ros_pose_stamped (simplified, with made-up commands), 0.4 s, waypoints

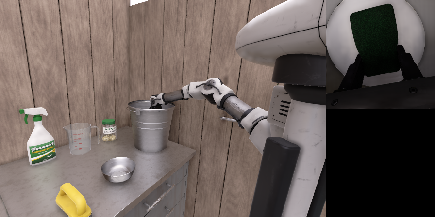R 876 293 64, 11 7 -99, 49 -87 0, 49. Camera -62 370 453, 96 -14 -23, -13 -99 4
pose: {position: {x: 0.8763, y: 0.2928, z: 0.0637}, orientation: {x: -0.966, y: -0.250, z: -0.063, w: 0.018}}
gripper: {position: 0.0494}

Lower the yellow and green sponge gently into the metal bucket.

pose: {position: {x: 0.8759, y: 0.2929, z: 0.0506}, orientation: {x: -0.966, y: -0.250, z: -0.062, w: 0.018}}
gripper: {position: 0.0794}
